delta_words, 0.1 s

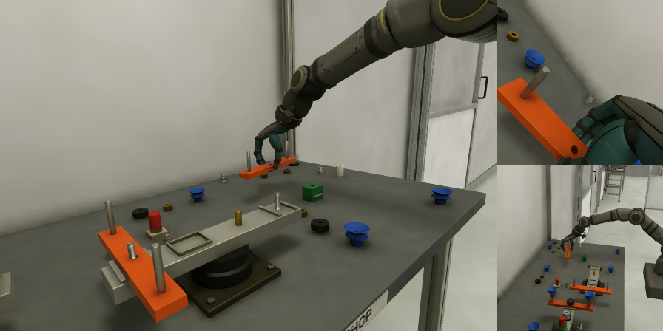R 41 168 700, 0 100 0, -77 0 64, 25, tips 13 19 104, 17 56 105, 3 57 105. Base. Camera 247, -1 23 97, 100 6 0

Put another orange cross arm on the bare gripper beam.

R left 1 up 24 near 55 ccw 17 close 15t501513497i500492498m500496499 B500500500
